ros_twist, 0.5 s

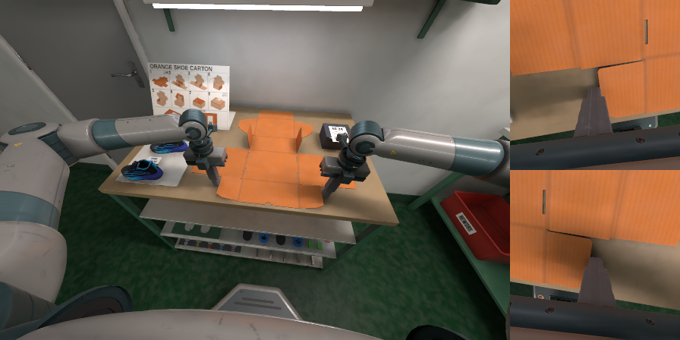R 504 -218 22, 0 7 -100, -3 -100 -7, 0. L 516 196 21, 0 -7 -100, -3 -100 7, 0. Base. Head 6 49. Camera 134 7 552, 65 7 -75, 10 -100 0

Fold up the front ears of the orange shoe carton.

right_twist: {linear: {x: 0.001, y: 0.030, z: 0.063}, angular: {x: 0.72, y: -0.03, z: 0.00}}
right_gripper: {position: 0.000}
left_twist: {linear: {x: -0.001, y: -0.030, z: 0.065}, angular: {x: -0.72, y: 0.03, z: 0.00}}
left_gripper: {position: 0.001}
cmd_vel: {linear: {x: 0.000, y: 0.000}, angular: {z: 0.000}}
head: {pan: 0.00, tilt: 0.00}
